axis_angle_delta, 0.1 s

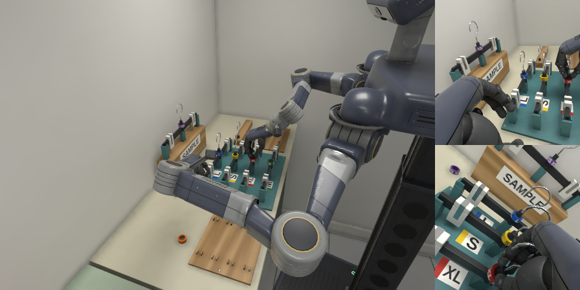R 426 13 112, 7 2 -100, 98 20 7, 7, tips 15 35 125, 21 58 126, 4 55 125, -13 54 122, -28 57 109. L 452 308 193, -18 -52 -83, -74 63 -23, 38, tips 15 -20 124, 24 -73 125, 6 -73 126, -10 -40 66, -22 -39 59. Base. Camera 66 819 698, 47 -71 -52, -84 -53 -3

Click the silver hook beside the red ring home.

right position: 0.1 0.0 0.3; gripper: 0.0; thumb: 0.0 0.2 0.0; index: 0.0 -0.1 0.0; middle: 0.0 -0.1 0.0; ring: 0.0 -0.3 0.0; little: 0.0 -0.5 0.0
left position: 0.0 0.0 0.0; gripper: 3.8; thumb: -0.1 0.0 0.0; index: 0.0 -0.1 0.0; ring: 0.0 0.0 0.0; little: 0.1 0.0 0.0
